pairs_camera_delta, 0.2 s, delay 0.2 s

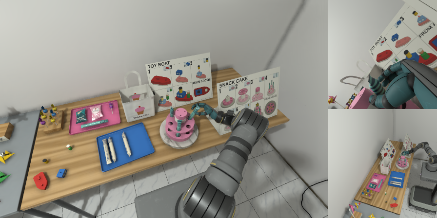R 160 6 813, -97 10 -23, -23 -70 68, 30, tips 13 18 104, 17 61 105, 3 60 105. Base. Camera 774, 0 -66 -75

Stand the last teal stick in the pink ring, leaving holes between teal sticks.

position x=+4 y=-2 z=-1 rotation rx=-1.0 ry=-2.4 rz=+2.0 grip=-5 thumb thumb_x=+0 thumb_y=+5 thumb_z=+0 index index_x=+0 index_y=-3 index_z=+0 middle middle_x=+0 middle_y=-4 middle_z=+0 | base forward=+0 left=+0 turn_left=+0.0
